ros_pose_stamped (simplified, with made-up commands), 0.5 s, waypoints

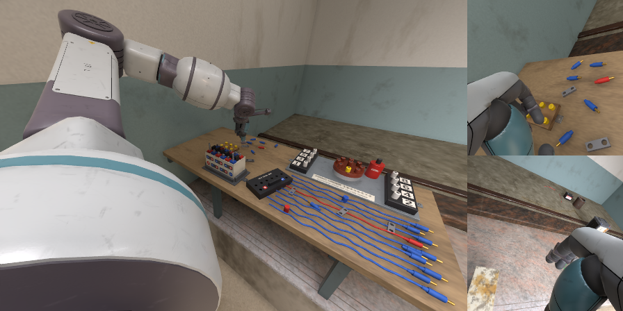R 804 -215 359, 0 0 -100, 100 -1 0, 119, tips 21 -14 152, 30 130 154, 6 130 155. L 484 774 140, -2 4 -100, -20 -98 -4, 20, tips 24 -29 133, 25 -85 135, 9 -54 93. Base. Head 70 31. Camera 192 84 498, 29 80 -52, 94 -34 0
right_pose: {position: {x: 0.8044, y: -0.2151, z: 0.3593}, orientation: {x: -0.710, y: -0.704, z: -0.001, w: 0.001}}
right_gripper: {position: 0.1190}
right_thumb: {thumb_x: 0.0213, thumb_y: -0.0136, thumb_z: 0.1519}
right_index: {index_x: 0.0299, index_y: 0.1296, index_z: 0.1536}
right_middle: {middle_x: 0.0057, middle_y: 0.1303, middle_z: 0.1545}
left_pose: {position: {x: 0.4843, y: 0.7741, z: 0.1396}, orientation: {x: -0.994, y: 0.102, z: 0.013, w: 0.021}}
left_gripper: {position: 0.0204}
left_thumb: {thumb_x: 0.0240, thumb_y: -0.0286, thumb_z: 0.1334}
left_index: {index_x: 0.0255, index_y: -0.0845, index_z: 0.1355}
left_middle: {middle_x: 0.0085, middle_y: -0.0543, middle_z: 0.0927}
base: {forward: 0.0000, left: 0.0000, turn_left: 0.000}
head: {pan: 1.222, tilt: 0.544}

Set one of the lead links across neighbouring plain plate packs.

right_pose: {position: {x: 0.8042, y: -0.2147, z: 0.3585}, orientation: {x: -0.707, y: -0.707, z: 0.000, w: 0.000}}
left_pose: {position: {x: 0.5347, y: 0.7664, z: 0.0546}, orientation: {x: -0.976, y: 0.215, z: -0.003, w: 0.016}}
left_gripper: {position: 0.0172}
left_thumb: {thumb_x: 0.0238, thumb_y: -0.0328, thumb_z: 0.1331}
left_index: {index_x: 0.0255, index_y: -0.0837, index_z: 0.1355}
left_middle: {middle_x: 0.0085, middle_y: -0.0543, middle_z: 0.0937}
base: {forward: 0.0001, left: 0.0003, turn_left: 0.000}
